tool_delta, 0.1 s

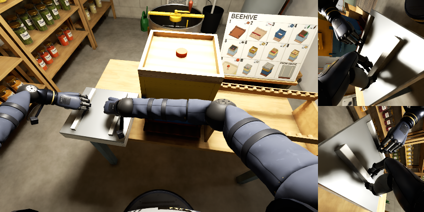R -199 613 411, 8 87 49, -99 0 17, 14, tips 16 32 124, 24 61 126, 7 61 125, -10 42 56, -22 42 51. L -379 614 440, 9 87 49, -99 0 17, 15, tips 16 -35 124, 22 -64 125, 4 -65 125, -12 -58 121, -27 -61 110. Base. Camera 701, 0 81 59, 100 0 0

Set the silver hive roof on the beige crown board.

R484499473499499498486t503531486i496482492m499485493r500500500l501499501 L487500471499499498486t503470486i499519493m500511496r500500500l500500500 B500500500
